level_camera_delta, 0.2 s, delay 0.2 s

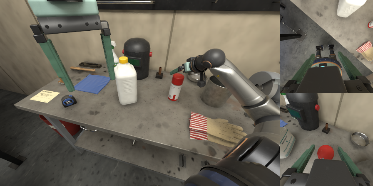R 223 292 528, -13 64 75, 98 0 17, 80. L -108 131 204, 0 100 0, 87 0 50, 80. Camera 1390, 0 64 76, 100 0 0

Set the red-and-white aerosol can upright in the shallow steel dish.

R501520502534501506500 L500500500
